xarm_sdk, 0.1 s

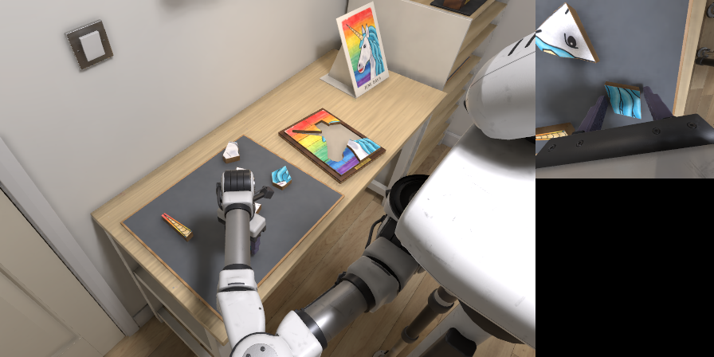R 574 129 38, 0 0 -100, -99 -14 0, 64. Base. Camera 188 458 842, 45 -49 -74, -74 -67 0
arm.set_servo_cartesian([573.8, 129.1, 37.8, 179.9, 0.0, -81.7])
arm.set_gripper_position(491)
base.move(0.0, 0.0, 0.0)

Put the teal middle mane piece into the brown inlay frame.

arm.set_servo_cartesian([573.8, 129.1, 32.5, 179.9, 0.1, -81.7])
base.move(-0.1, -0.1, 0.0)
